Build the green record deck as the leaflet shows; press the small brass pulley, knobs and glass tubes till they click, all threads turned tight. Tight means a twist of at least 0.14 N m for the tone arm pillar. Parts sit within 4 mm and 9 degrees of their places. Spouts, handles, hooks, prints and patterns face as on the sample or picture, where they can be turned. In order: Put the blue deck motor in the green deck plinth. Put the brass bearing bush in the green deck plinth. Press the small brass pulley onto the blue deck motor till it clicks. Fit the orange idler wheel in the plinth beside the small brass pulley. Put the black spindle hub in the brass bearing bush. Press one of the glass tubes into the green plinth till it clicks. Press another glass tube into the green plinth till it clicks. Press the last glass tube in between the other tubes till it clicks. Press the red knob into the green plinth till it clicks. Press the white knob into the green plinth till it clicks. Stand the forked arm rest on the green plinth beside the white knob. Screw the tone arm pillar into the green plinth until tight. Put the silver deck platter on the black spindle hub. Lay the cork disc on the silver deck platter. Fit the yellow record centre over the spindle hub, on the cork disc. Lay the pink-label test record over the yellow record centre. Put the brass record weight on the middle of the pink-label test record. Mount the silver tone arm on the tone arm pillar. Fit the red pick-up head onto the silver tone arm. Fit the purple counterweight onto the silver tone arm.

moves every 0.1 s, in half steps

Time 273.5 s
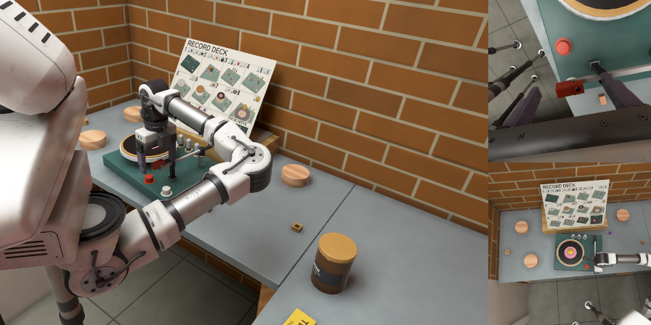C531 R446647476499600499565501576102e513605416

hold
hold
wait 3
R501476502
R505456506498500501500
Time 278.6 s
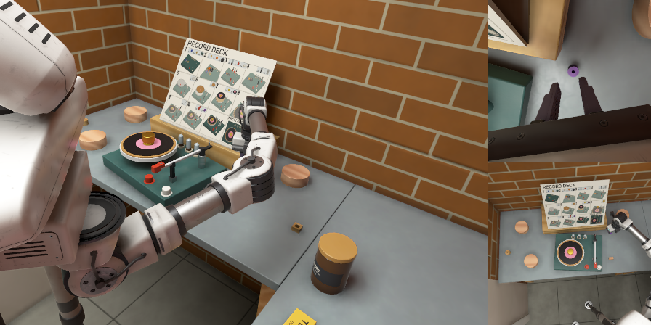C531 R516666507498600500598502482030e515612416

R510536502
hold
hold
hold
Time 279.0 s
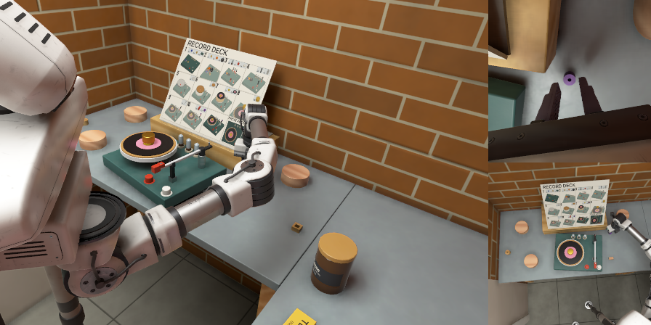C531 R517670507499600500598501480030e515614416

R500518500
R500534500
R500542500
R498534501
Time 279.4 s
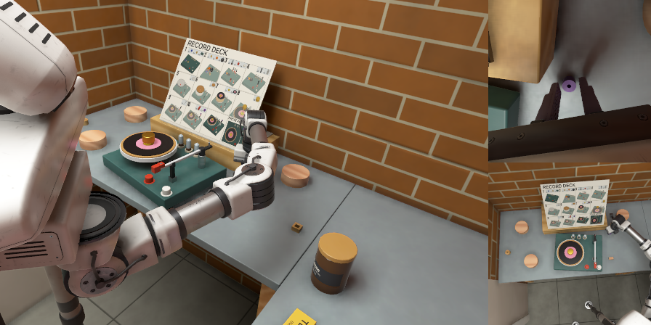C531 R517677507499600500598501480030e516617416

R497520500
R499508498
hold
R500500500500500500470
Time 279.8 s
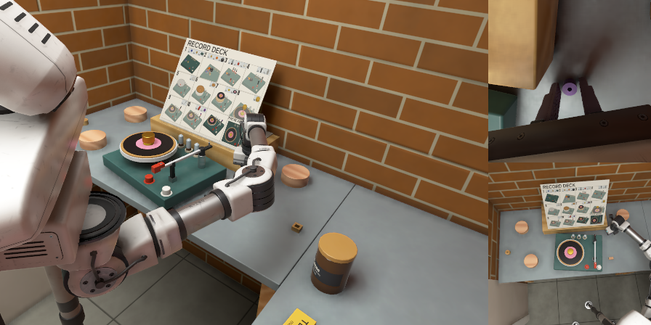C531 R517678507499600500598501480030e516618416

hold
hold
hold
hold
hold
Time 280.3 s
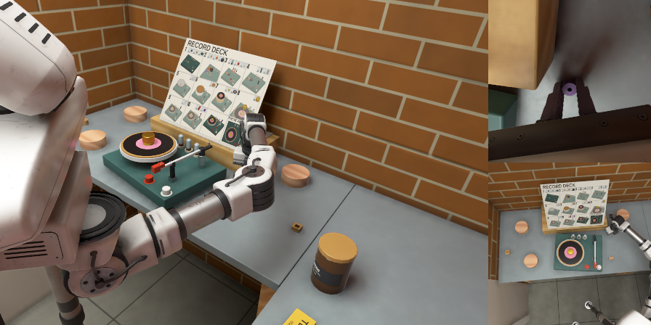C531 R517678507499600500598501480020e516618416

R500474500
R500446500
R500414500
R497398500
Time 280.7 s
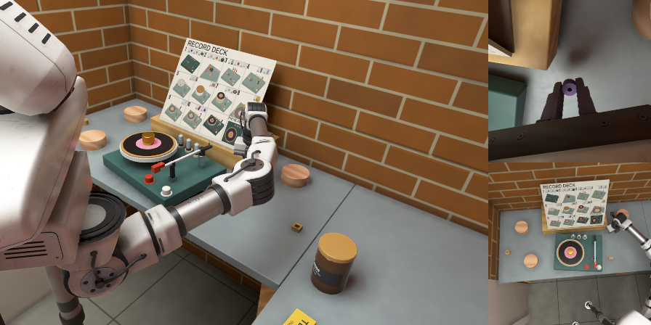C531 R517666507499600500598501480020e515614416

R488388504500504500500
R473392509500512500500
R447410514500522500500
R423432519500530500500
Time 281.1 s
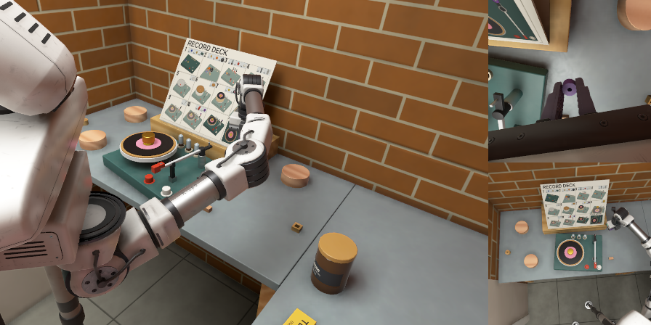C531 R510646509499600500595501470020e511603418

R410460522500536500500
R406480524500540500500
R406492524498540501500
R409494524498538501500
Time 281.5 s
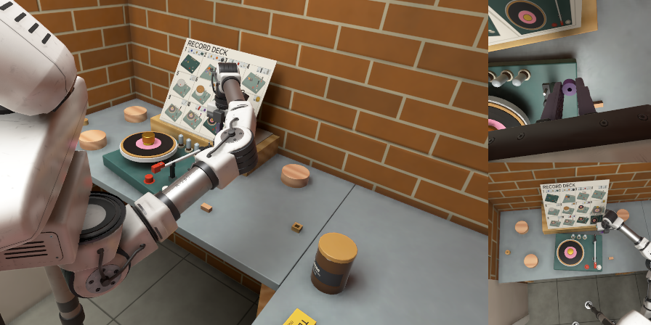C531 R491642514499600500584501446020e504599424

R424496520500532500500
R443496515500524500500
R469498507
R490500503500504500500
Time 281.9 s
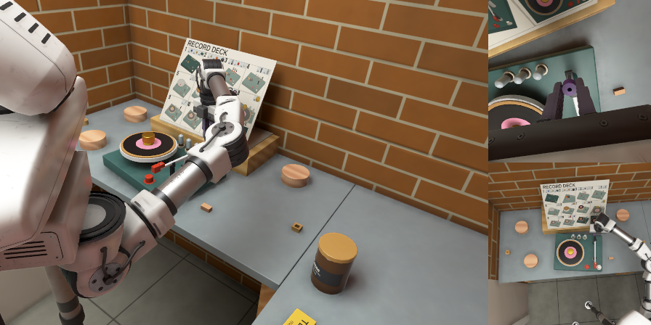C531 R481641516499600499575500434020e499598429

R500500500
hold
R500500500
R500506500
R500510500
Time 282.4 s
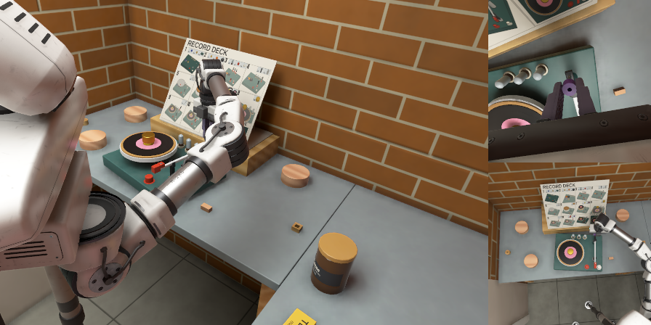C531 R481641516499600500575500434020e499598429

R503512500
R503512500
R500512500
R500512500
